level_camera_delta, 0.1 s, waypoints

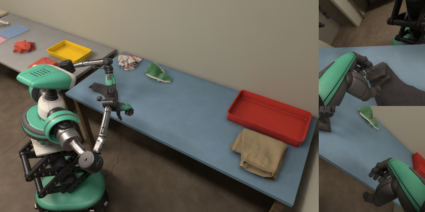R -256 1127 1118, -1 100 0, 54 0 84, 40, tips 15 19 124, 21 74 125, 4 75 126, -12 75 122, -28 77 109. L -412 1218 1477, -4 100 7, -13 -7 99, 41, tips 15 -19 124, 21 -75 125, 4 -75 125, -13 -76 122, -28 -77 109. Base. Camera 1296, -2 68 73, 100 3 0

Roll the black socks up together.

R500501500500500500501t500499500i500499500m501500500l500501500 L506503465512500505503t500501500i500499500m500499500r500499500l500499500 B500500500
